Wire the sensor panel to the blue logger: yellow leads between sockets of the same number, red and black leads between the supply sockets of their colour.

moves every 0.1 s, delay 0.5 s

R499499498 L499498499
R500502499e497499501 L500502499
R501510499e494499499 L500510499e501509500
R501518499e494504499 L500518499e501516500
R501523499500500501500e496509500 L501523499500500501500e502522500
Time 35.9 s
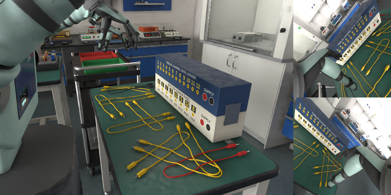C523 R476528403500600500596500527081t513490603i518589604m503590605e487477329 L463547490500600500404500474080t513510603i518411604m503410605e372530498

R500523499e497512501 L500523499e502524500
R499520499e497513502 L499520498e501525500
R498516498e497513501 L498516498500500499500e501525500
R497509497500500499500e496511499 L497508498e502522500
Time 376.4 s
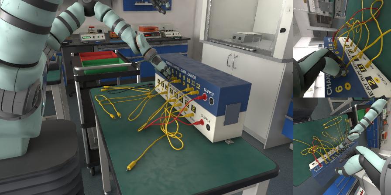C523 R511504421556580480469543585009t513524604i513554605m505537563e458475352 L521576477557579524456505590000t512470605i514457606m505462553e430501508

Lt500502500i499496500
Li500499500m500501501
hold
Li500501500
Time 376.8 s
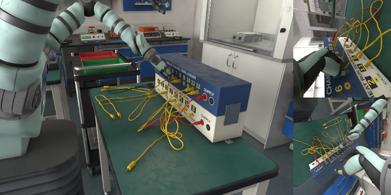C523 R510504422556580480469543585009t513524604i513554605m505537563e458475352 L521577478557579524456505589000t512471604i513453605m505463558e430501508

Lm500500501
hold
L498498499
L497495498
L495491498
L492485497500501500500
L488480495500503500500
L483478494501506500500
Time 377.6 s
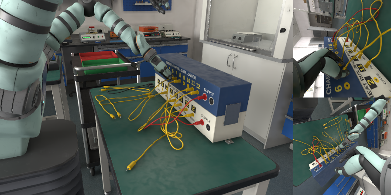C523 R510504422556580480469543585009t513524604i513554605m505537563e458475352 L521577478557579524456505589008t512476604i513446605m506463562e430501508

L479479494501509500500
L474483493501513500500e482488501
L469488493501516500500e480494508
L465493492501517500500e479498512
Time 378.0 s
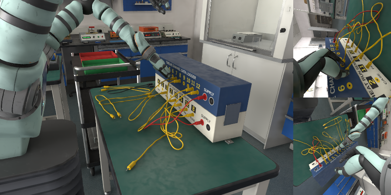C523 R510504422556580480469543585009t513524604i513554605m505537563e458475352 L519573477557579523456505590008t512476604i513446605m506463562e427498507

L463497492501517500500e479502515
L462498491500518500500e479505517
L461499490500518500500e479507517
L461499490501518500500e480508515
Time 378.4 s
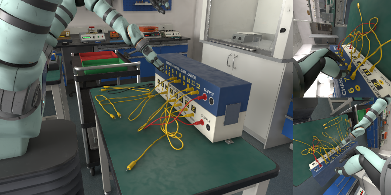C523 R510504421556580480469543585009t513524604i513554605m505537563e458475352 L510565474560578516469504595008t512476604i513446605m506463562e419490505

L462499491501518500500e481509515
L464501491501517500500e483512516
L466504492501517500500e486516517
L470511493501518500500e494521517
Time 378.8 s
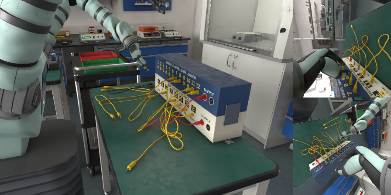C523 R510504422556580480469543585009t513524604i513554605m505537563e458475352 L495563471563578501495503600008t512476604i513446605m506463562e409490512

L476518494501518500500e502523516
L482527496500518500500e511525515
L486533497500518500500e517526513
L487534497500517500500e519527511
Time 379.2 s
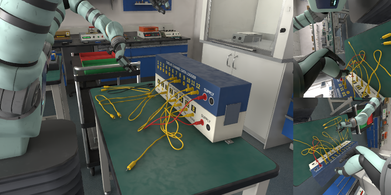C523 R510504422556580480469543585009t513524604i513554605m505537563e458475352 L478564466562577485521502598008t512476604i513446605m506463562e399494520

L487534497501517500500e520526509
L488535497501517499500
L488535496500517499500
L489532496500516499500
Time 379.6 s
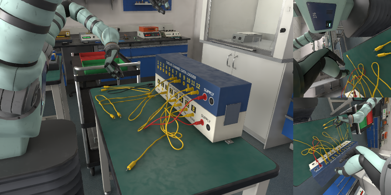C523 R510504422556580480469543585009t513524604i513554605m505537563e458475352 L467572464557577470546500589008t512476604i513446605m506463562e398504527

L490528497501514499500
L492520498501510500500
L494512498500506500500
hold
